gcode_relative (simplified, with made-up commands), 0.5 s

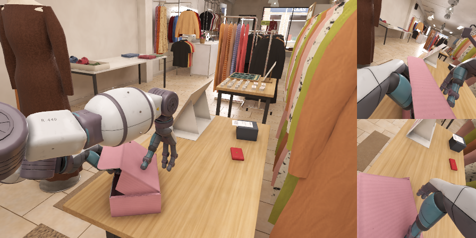R 811 -97 106, -41 -23 -88, 76 45 -47, 119, tips 21 -12 152, 30 127 154, 6 127 155. L 673 -61 112, 80 -16 -58, -20 -98 1, 25, tips 21 -36 153, 30 -81 154, 5 -81 154. Base. Camera 586 -757 581, 39 84 -38, 91 -41 4

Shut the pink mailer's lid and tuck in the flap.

T1 G91 G1 X0.0 Y0.0 Z0.0 A0.0 B0.0 C0.0 S100.5
T1 M100 (thumb) -0.1 1.4 0.4
T2 G91 G1 X-31.9 Y9.1 Z-2.0 A0.0 B0.0 C0.0 S24.7
